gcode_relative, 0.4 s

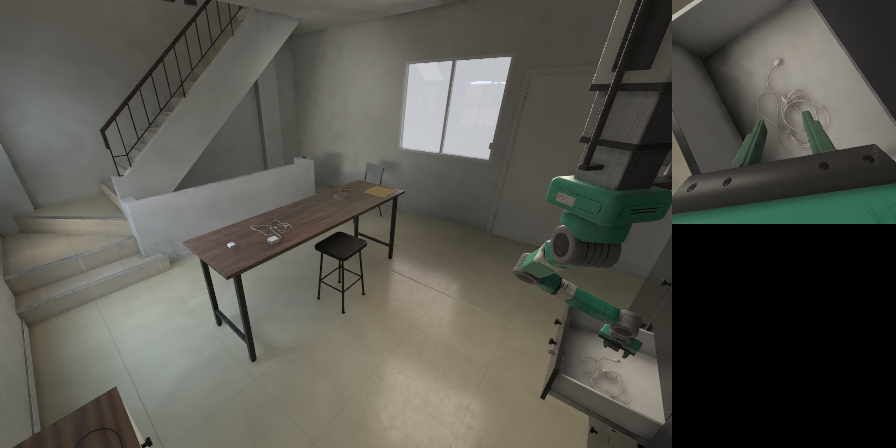R 456 44 886, 45 15 -88, 33 -94 0, 50. Base. Camera -811 -559 1864, 15 89 -43, 98 -18 -1

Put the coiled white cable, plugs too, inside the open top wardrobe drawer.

G91 G1 X-42.1 Y-4.2 Z76.7
